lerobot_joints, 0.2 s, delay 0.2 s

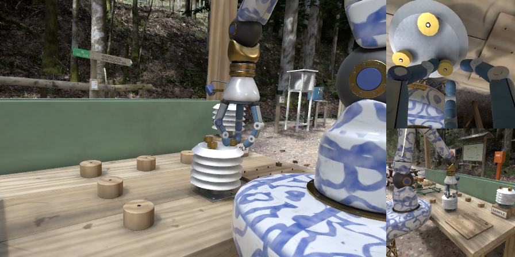R joints -6 6 -13 134 3 41 96, 364 -34 137, 0 1 -100, -27 -96 -1, 36, tips 0 -27 147, 22 12 147, -22 12 146. Torso joints 521. Camera -109 437 266, 80 -57 -16, -58 -82 4
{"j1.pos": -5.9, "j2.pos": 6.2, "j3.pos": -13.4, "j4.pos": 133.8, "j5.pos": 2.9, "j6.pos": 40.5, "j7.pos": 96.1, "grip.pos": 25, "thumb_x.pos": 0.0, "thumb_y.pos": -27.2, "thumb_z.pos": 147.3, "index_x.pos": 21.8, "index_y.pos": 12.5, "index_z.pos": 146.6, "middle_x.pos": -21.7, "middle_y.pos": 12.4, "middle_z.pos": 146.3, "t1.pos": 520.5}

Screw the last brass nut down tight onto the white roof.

{"j1.pos": -5.8, "j2.pos": 6.2, "j3.pos": -14.1, "j4.pos": 133.6, "j5.pos": 2.6, "j6.pos": 40.3, "j7.pos": 99.4, "grip.pos": 14, "thumb_x.pos": 0.0, "thumb_y.pos": -8.6, "thumb_z.pos": 139.2, "index_x.pos": 22.2, "index_y.pos": 12.6, "index_z.pos": 146.1, "middle_x.pos": -21.5, "middle_y.pos": 12.3, "middle_z.pos": 146.2, "t1.pos": 520.5}
